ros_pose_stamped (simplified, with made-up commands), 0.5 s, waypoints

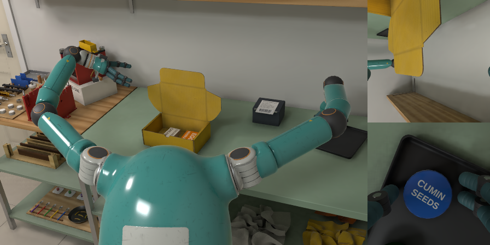R 621 -600 24, 34 -11 -93, -12 -99 8, 64, tips 0 -41 146, 12 40 146, -12 40 146. L 620 240 271, 22 -86 -46, 98 20 9, 126, tips 0 75 145, 12 -74 146, -12 -73 146. Base. Camera -953 -219 942, 86 13 -49, 11 -99 -7
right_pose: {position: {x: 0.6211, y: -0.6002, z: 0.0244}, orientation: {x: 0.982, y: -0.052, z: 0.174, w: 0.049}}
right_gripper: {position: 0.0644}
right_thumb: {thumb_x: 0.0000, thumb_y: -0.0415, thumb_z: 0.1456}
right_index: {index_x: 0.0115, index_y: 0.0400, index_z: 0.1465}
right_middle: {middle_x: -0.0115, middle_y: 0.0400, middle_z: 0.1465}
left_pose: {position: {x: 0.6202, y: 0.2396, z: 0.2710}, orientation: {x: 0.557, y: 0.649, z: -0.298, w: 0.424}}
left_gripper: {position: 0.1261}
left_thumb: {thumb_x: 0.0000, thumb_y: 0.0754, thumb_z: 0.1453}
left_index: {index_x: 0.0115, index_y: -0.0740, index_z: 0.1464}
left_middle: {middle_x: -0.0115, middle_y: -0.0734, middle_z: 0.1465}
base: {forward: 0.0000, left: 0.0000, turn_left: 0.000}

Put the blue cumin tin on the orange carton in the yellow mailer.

right_pose: {position: {x: 0.6212, y: -0.6006, z: 0.0237}, orientation: {x: 0.982, y: -0.052, z: 0.174, w: 0.050}}
right_gripper: {position: 0.0480}
right_thumb: {thumb_x: 0.0000, thumb_y: -0.0330, thumb_z: 0.1456}
right_index: {index_x: 0.0115, index_y: 0.0308, index_z: 0.1465}
right_middle: {middle_x: -0.0115, middle_y: 0.0308, middle_z: 0.1465}
left_pose: {position: {x: 0.6201, y: 0.2398, z: 0.2711}, orientation: {x: 0.557, y: 0.649, z: -0.298, w: 0.424}}
left_thumb: {thumb_x: 0.0000, thumb_y: 0.0753, thumb_z: 0.1453}
left_index: {index_x: 0.0115, index_y: -0.0743, index_z: 0.1461}
left_middle: {middle_x: -0.0115, middle_y: -0.0738, middle_z: 0.1463}
base: {forward: 0.0000, left: -0.0002, turn_left: 0.000}
